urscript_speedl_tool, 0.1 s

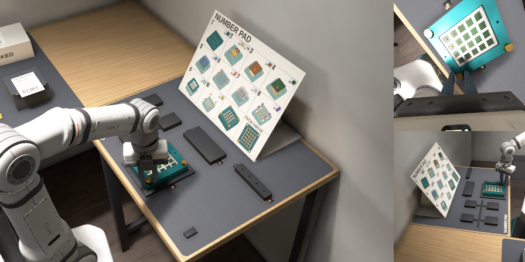R -130 936 803, 0 100 0, 99 0 11, 21. Camera 985, 0 69 73, 100 0 0

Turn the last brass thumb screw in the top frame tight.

speedl(in_tool([0.001, 0.003, 0.005, 0.01, -0.01, -2.10]), a=5)
rq_move(205)
